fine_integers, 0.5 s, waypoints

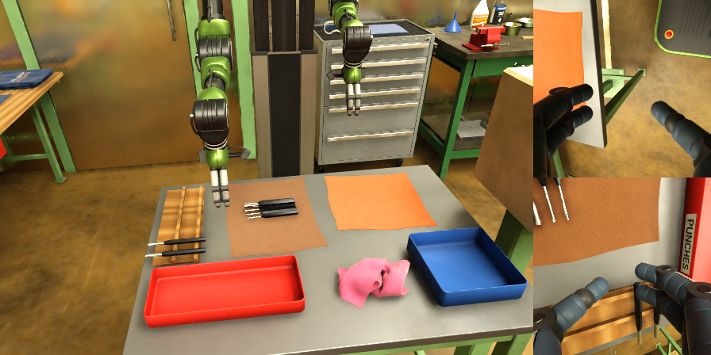R 590 -173 959, 33 6 -94, 93 13 34, 25, tips 0 -22 145, 12 21 147, -12 20 147. L 169 222 1019, 32 0 -95, -95 0 -32, 55, tips 0 37 146, 12 -36 147, -12 -36 147. Base. Camera 1425 -13 1560, -84 -4 -54, -3 100 -4
59018,-17347,95876,19000,21896,3862,2495,0,-2150,14542,1152,2074,14712,-1151,2034,14674,16930,22247,101852,-20402,20420,-3356,5505,0,3655,14556,1151,-3560,14712,-1152,-3560,14712,0,0,0

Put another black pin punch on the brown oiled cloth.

65383,-26511,97730,19255,21752,3641,2489,0,-2093,14570,1151,2086,14707,-1152,1999,14670,16968,22236,101849,-20401,20420,-3346,5524,0,3683,14558,1151,-3609,14704,-1151,-3609,14704,-1,0,-1
